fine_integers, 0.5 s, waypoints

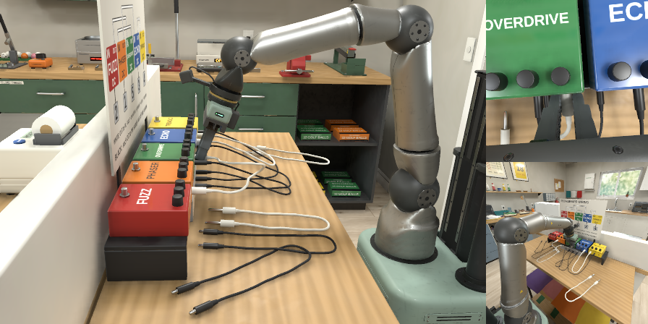R 556 43 91, 35 0 -94, 0 -100 0, 13. Camera 536 941 409, -7 -93 -35, -100 7 3
55614,4269,9147,-30882,-37,-5572,1264

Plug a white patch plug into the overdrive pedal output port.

55047,4551,10637,-30934,-53,-5514,2347
